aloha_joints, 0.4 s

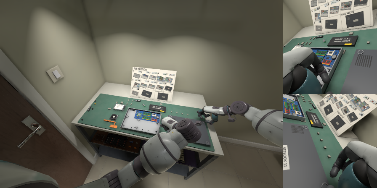R joints 66 60 -74 85 100 -43 -37, 692 -349 52, -5 6 -100, 66 75 1, 10, tips 24 37 133, 26 80 135, 9 54 93. L joints 25 -2 -46 109 -32 -115 78, 528 -76 71, 7 -3 -100, -69 -72 -2, 11, tips 24 -36 133, 26 -80 136, 9 -54 93. Torso joints 554. Base. Head 13 41. Camera 129 17 723, 74 17 -65, 22 -98 0
[0.444, -0.032, -0.810, 1.910, -0.557, -2.008, 1.358, 0.09, 0.024, -0.036, 0.133, 0.026, -0.080, 0.136, 0.009, -0.054, 0.093, 1.144, 1.044, -1.295, 1.481, 1.751, -0.748, -0.638, 0.08, 0.024, 0.037, 0.133, 0.026, 0.080, 0.135, 0.009, 0.054, 0.093, 0.554, 0.000, 0.000, 0.000, 0.224, 0.714]

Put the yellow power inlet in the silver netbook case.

[0.437, 0.172, -0.713, 2.042, -0.377, -1.893, 1.181, 0.09, 0.024, -0.036, 0.133, 0.026, -0.080, 0.136, 0.009, -0.054, 0.093, 1.145, 1.044, -1.295, 1.482, 1.751, -0.748, -0.638, 0.08, 0.024, 0.037, 0.133, 0.026, 0.080, 0.135, 0.009, 0.054, 0.092, 0.554, 0.000, 0.000, 0.000, 0.223, 0.714]
